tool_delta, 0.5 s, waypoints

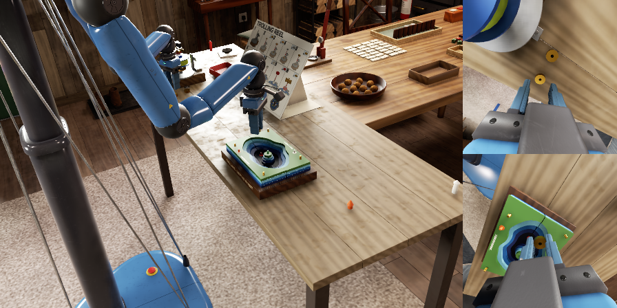R 23 720 1258, 0 100 0, 39 0 92, 25. L -317 773 1777, 0 100 0, 74 0 -68, 39. Base. Camera 830, -4 54 84, 100 8 0

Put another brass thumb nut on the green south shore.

R373439488501500457476 L500500500500500500499 B500500500
